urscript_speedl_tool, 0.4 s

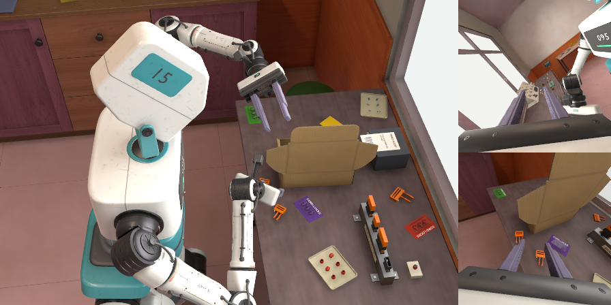R 109 1470 1121, 34 74 58, 87 0 -50, 52. L 110 1172 1118, 23 8 -97, -85 50 -16, 50. Base. Camera 2339, -1 76 65, 100 1 0

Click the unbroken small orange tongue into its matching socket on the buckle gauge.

speedl(in_tool([-0.013, -0.119, 0.155, 0.32, 0.11, -0.36]), a=5) # right
rq_move(151) # right
speedl(in_tool([0.000, 0.000, 0.000, 0.00, 0.00, 0.00]), a=5) # left
rq_move(155) # left
set_base([0.000, 0.000, 0.000])
